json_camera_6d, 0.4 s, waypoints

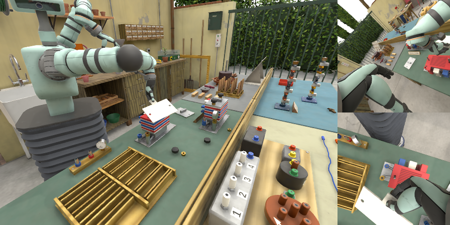R -81 -58 808, 35 79 -50, -22 59 78, 0, tips 13 34 103, 18 46 105, 3 46 105. L -317 -320 874, 1 90 44, -86 24 -46, 81, tips 13 10 103, 18 -89 104, 3 -90 105. Base. Camera 537, -3 -90 -44
{"right": {"position": [-0.081, -0.058, 0.808], "rotation": [-0.912, 0.163, -0.377, -0.218, 0.585, 0.781], "gripper": 0.000, "thumb": [0.013, 0.034, 0.103], "index": [0.018, 0.046, 0.105], "middle": [0.003, 0.046, 0.105]}, "left": {"position": [-0.317, -0.320, 0.874], "rotation": [0.516, 0.375, -0.770, -0.856, 0.239, -0.458], "gripper": 0.081, "thumb": [0.013, 0.010, 0.103], "index": [0.018, -0.089, 0.104], "middle": [0.003, -0.090, 0.105]}, "base": [0.000, 0.000, 0.000]}

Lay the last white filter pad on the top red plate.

{"right": {"position": [-0.114, -0.054, 0.874], "rotation": [-0.818, 0.246, -0.520, -0.071, 0.853, 0.517], "gripper": 0.000, "thumb": [0.013, 0.044, 0.100], "index": [0.017, 0.040, 0.103], "middle": [0.003, 0.042, 0.103]}, "left": {"position": [-0.317, -0.319, 0.874], "rotation": [0.516, 0.374, -0.770, -0.857, 0.238, -0.458], "gripper": 0.081, "thumb": [0.013, 0.010, 0.103], "index": [0.018, -0.089, 0.104], "middle": [0.003, -0.090, 0.105]}, "base": [0.000, 0.000, 0.000]}
